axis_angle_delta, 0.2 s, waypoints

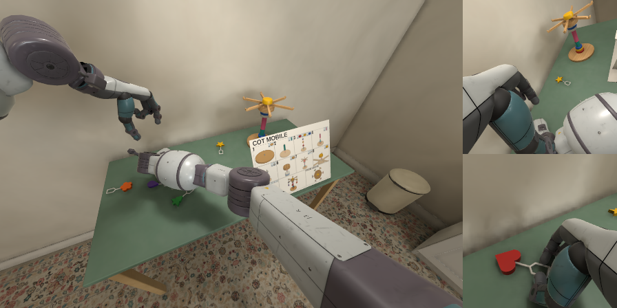R 853 367 -1, 28 42 -86, 85 -53 2, 7, tips 25 38 133, 26 78 135, 9 53 89. L 662 250 366, 1 0 -100, -92 39 -1, 48, tips 21 -11 153, 21 -105 155, 9 -55 93. Base. Head -2 43. Camera 228 -4 643, 73 -3 -69, -4 -100 0

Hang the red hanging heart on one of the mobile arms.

right position: 0.0 0.0 2.0; rotation: -0.26 -0.41 -0.87 0.7; gripper: 0.5; thumb: -0.1 0.1 0.0; index: 0.0 -0.2 0.0; middle: 0.0 0.1 -0.4
left position: 0.0 0.0 0.0; rotation: -0.87 0.48 0.11 0.9; gripper: 4.8; thumb: 0.0 0.0 0.0; index: 0.1 0.0 0.0; middle: 0.0 0.0 0.0
base: 0.0 0.0 0.0
